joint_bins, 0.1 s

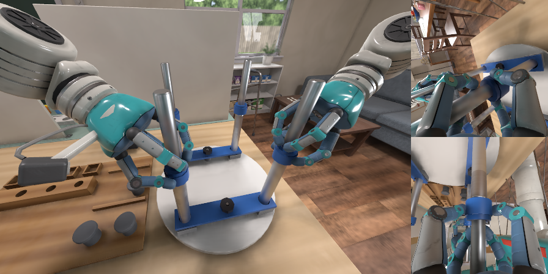R joints 49 72 -67 117 -58 50 61, 327 -175 1015, -21 72 -66, -81 24 53, 32, tips 0 -33 123, 31 0 122, 0 12 116, -12 0 117. L joints 96 41 -117 115 -4 14 122, 311 3 1015, -25 -72 -65, -52 66 -54, 29, tips 0 31 123, 12 0 116, 0 -12 116, -33 0 123. Torso joints 562. Base. Head -8 36. Camera 163 -12 1172, 80 -11 -59, -14 -99 0

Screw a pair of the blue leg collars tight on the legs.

128 135 122 140 113 106 151 34 128 128 128 128 128 128 128 128 128 128 128 128 128 122 129 115 124 151 121 29 128 128 128 128 128 128 128 128 128 128 128 128 128 128 128 128 128 128
